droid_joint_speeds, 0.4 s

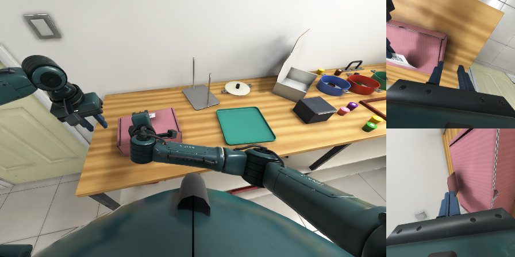R joints 49 -7 -81 86 -17 -76 -17, 501 179 142, 89 25 -37, -35 -12 -93, 0. L joints 83 69 -85 111 82 -83 59, 446 327 163, 14 -1 -99, -30 95 -5, 35. Torso joints 449. Base. Head 0 49. Camera 108 0 534, 66 0 -75, 0 -100 0

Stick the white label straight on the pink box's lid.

[-0.12, 0.05, -0.12, -0.01, -0.20, 0.05, 0.16, 1.00, 0.04, -0.78, -0.10, -0.76, -0.09, 0.00, 0.03, 0.68, -0.002, 0.000, 0.000, 0.000, 0.00, 0.00]
